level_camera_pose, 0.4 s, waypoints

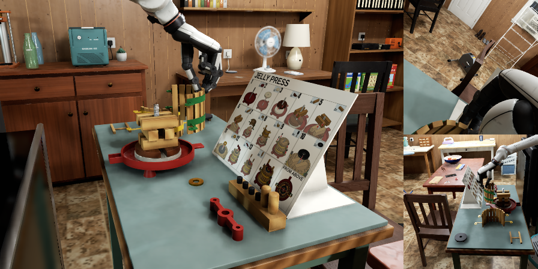R -1 181 1024, 3 100 1, 93 -3 36, 1, tips 22 55 176, 33 78 178, 10 77 177, -14 60 80, -31 59 72. Base. Camera 414, 0 31 95, 100 0 0
R500545506503600501593497536001t500500500i500500500m500500500r500500500l500500500 B500500500

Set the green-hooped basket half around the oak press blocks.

R489552496502600501593498538000t504533485i496483493m498484492l501500501
